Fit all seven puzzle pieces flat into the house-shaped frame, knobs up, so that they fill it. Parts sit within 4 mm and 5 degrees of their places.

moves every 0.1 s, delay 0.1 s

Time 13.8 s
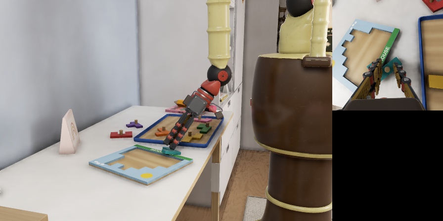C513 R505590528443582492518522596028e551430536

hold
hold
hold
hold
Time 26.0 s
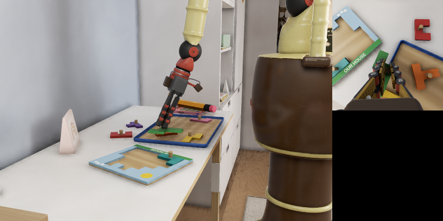C513 R493579549464593490471499596013e547415558

R469501468499467500500
R471501470499468500500
R473501471500470500500
R474500472500471501500
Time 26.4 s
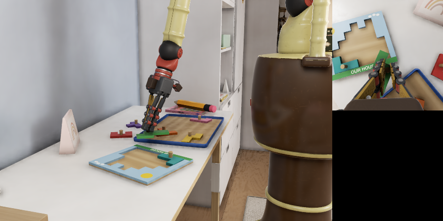C513 R480579537472593475433500574013e533416556

R474500472500471501500
R474500472499471500500
R474501473499472500500
R477502476500474500500
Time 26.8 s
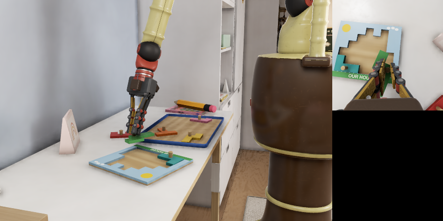C513 R469579525485593465409501542013e525421553

R485507483500481501500
R492511491500489501500
R498517497
R500517500
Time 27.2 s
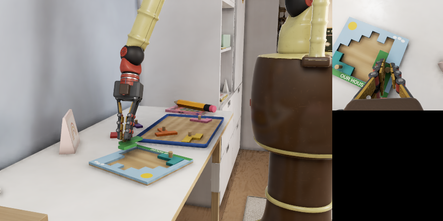C513 R464583520491593463403500524013e522428551

R502515501
R501508501
hold
hold
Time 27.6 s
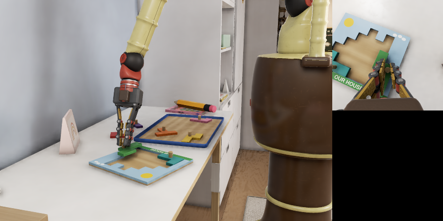C513 R464587520491592463403500524013e520431551

hold
hold
R501501500
R502502498
R503504497499500499500
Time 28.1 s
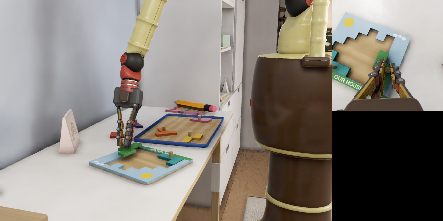C513 R464588520491592463403500524013e520431551

R504504497
R502503499
R501502500
R501504501
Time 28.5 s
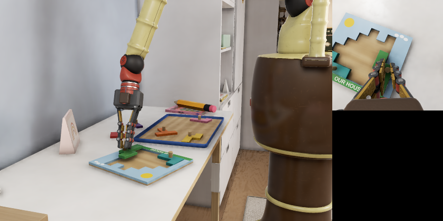C513 R465589519492592462403501524013e520433551

R502505501
R501505501
R501504501
R501503501
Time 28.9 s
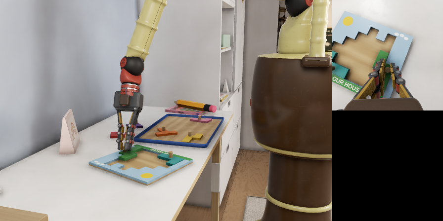C513 R465591519492592462403501524013e519434551

hold
hold
R502501500
R502501500500499500517
hold
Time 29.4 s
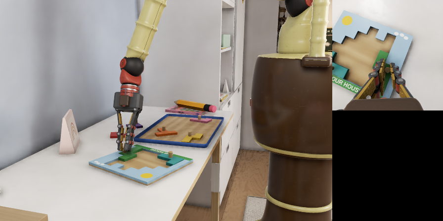C513 R465591519492592462403501524013e519435551

R501501500500500500500
hold
hold
hold
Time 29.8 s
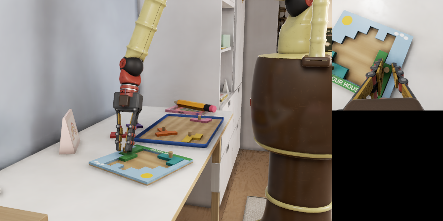C513 R465591519492592463403502524029e519435551

hold
hold
R502498500
R502494500
R502485501
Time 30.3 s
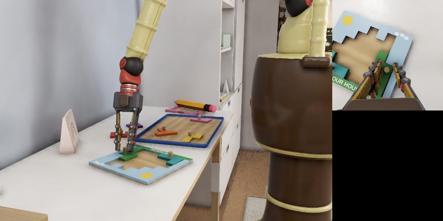C513 R465590519492592463403502524030e519434551

R503476502
R509472508500498501500
R519475515500496500500
R533484526500493500500
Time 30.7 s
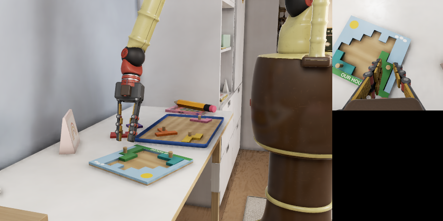C513 R468580522493592462402501522030e523424553

R543492534500491500500
R551499540499489500500
R551501541499489500500
R553502542500488499500
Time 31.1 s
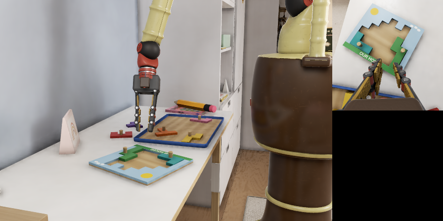C513 R486578537497592461400500508030e527417564

R553502542500488499500
R553502542500488500500
R553502542500489500500
R552504541501489500500
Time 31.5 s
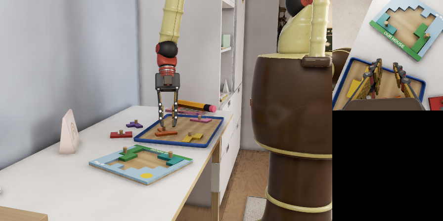C513 R507578554503592460400500492030e532414577

R548507538501489500500
R538513529500491499500
R525516520500494499500
R514515510
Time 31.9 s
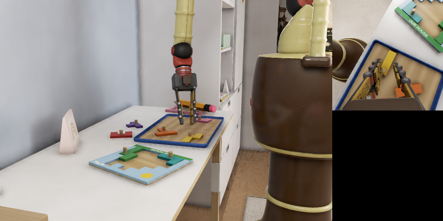C513 R522582566507591460402499481030e534416589

R506510504501499500500
hold
hold
hold
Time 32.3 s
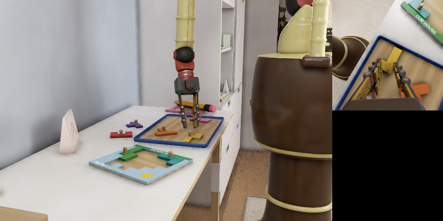C513 R524584567508592461402500480030e533418590

hold
R500504499
R500508498
R501512498
R501513499
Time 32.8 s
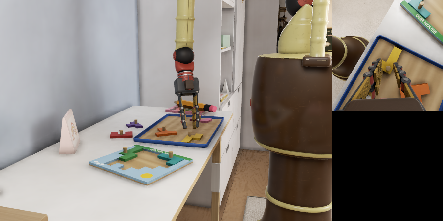C513 R523586567508592461402500480030e532420589

R501512499
R501510500
hold
hold
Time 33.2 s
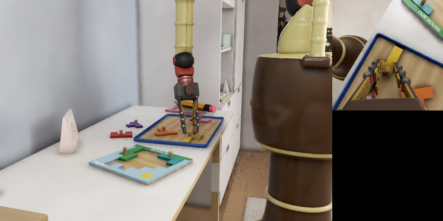C513 R523590566508592461402500480030e530424590

hold
R501501500
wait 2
R501501500500500500477
hold
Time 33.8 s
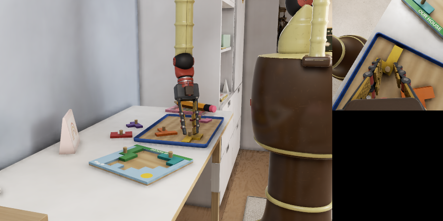C513 R523590566508592461402500480030e530424590

hold
hold
hold
hold
hold
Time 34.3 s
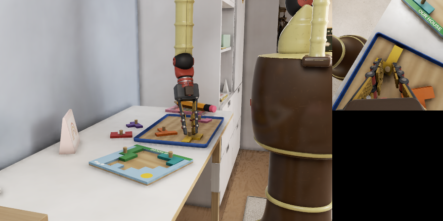C513 R523590566508592461402500480016e530424590

hold
hold
hold
R502500500
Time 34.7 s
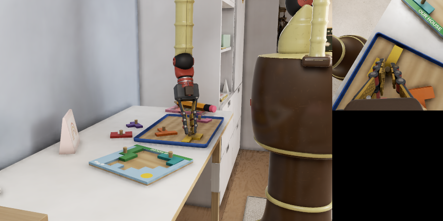C513 R523590566508592461402500480013e530424590

R502497500
R501493500
R501484500
R501477499500501500500
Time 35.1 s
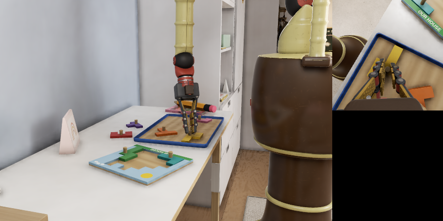C513 R523588566508592461402500480013e532421589

R499476494500505500500
R496480487500511500500
R492489475499520500500
R488495465499528500500
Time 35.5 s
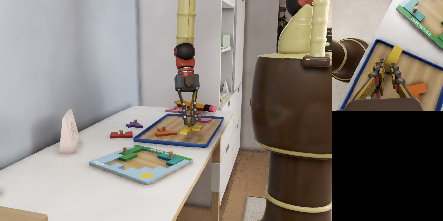C513 R522579563504592461400500490013e536413584

R486500460499534500500
R485500458499536501500
R485500458499537501500
R485499457499537501500e508498450
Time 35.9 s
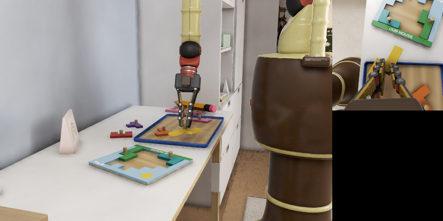C513 R516579547486592464407500536013e538412568

R484500457499537501500
R485501457499537500500
R485500458499536501500
R486499460500535501500
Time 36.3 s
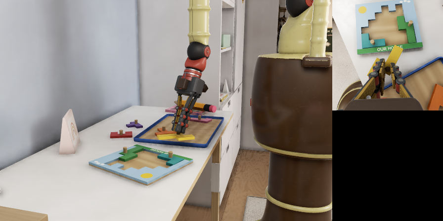C513 R509579530470592475437500578013e543412546

R488499463500533500500
R488499464499531500500
R489500465499530500500
R488501466499529500500
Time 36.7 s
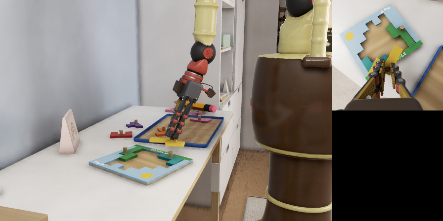C513 R503579515462592492478500598013e548413526

R489501468499528500500
R493505476500522500500
R497509485500514501500
R500515495500507501500
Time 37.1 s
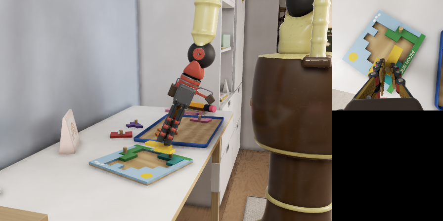C513 R499580503462592506513499599013e548416513

R500518499
R501516501
R501510501499500500500
R501505501
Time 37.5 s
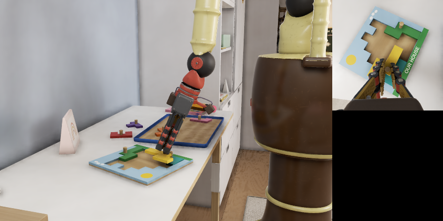C513 R499586502461592507516499599013e546422511

R501502501
hold
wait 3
R502500502
hold
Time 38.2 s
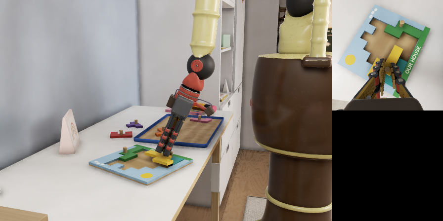C513 R499587502461592506516500599013e546422511

Re490498492
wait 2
R501502501
R500504502500499500500
R500505503
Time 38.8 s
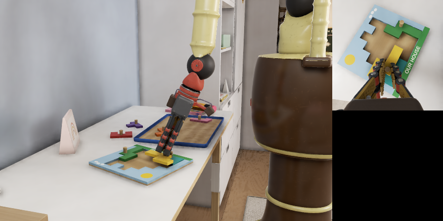C513 R499587502461592506516500599013e545422511

R500504503
R501503501
R501503500
R501504500
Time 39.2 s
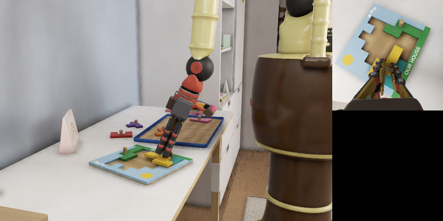C513 R498589503462592506516500599013e545424511

R501505501
R501504501
R502503501
R502502500
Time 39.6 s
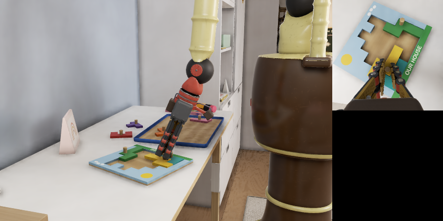C513 R498590503461592506516500599013e544425511

hold
hold
R502502501500500500514
R502502501500500500512
hold
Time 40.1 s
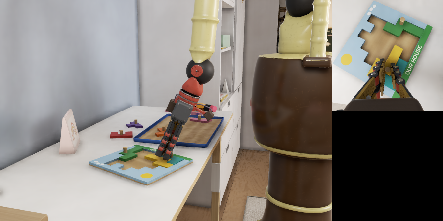C513 R498591503461592506516500599013e544425511

hold
hold
R501501501
hold
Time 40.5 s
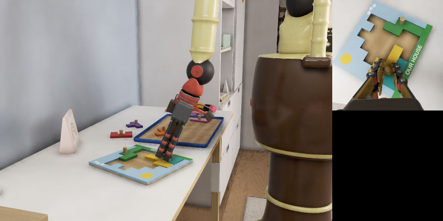C513 R499591503462592506516500599025e544426511

hold
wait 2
R501498501
R501494501
R501485501
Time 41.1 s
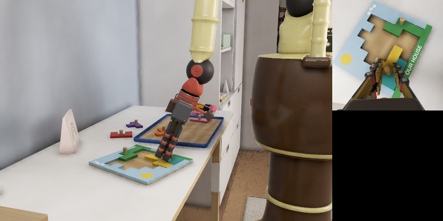C513 R499590503462592506516500599025e544425511

R502478502
R504474510500503501500
R508477521500506500500
R512484537500510500500
